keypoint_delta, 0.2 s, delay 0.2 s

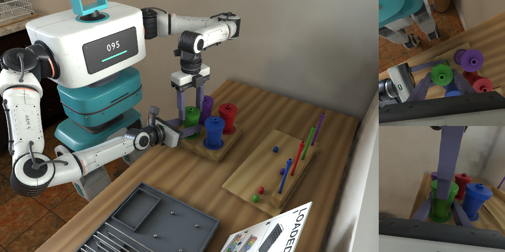R 13 654 839, 66 31 69, 72 0 -69, 56. L 8 594 835, 0 100 0, 77 0 64, 68. Base. Camera 1578, 0 62 79, 100 -1 0

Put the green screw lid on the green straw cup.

R500500500507500494493500508 L500502499510500435491500565 B500500500
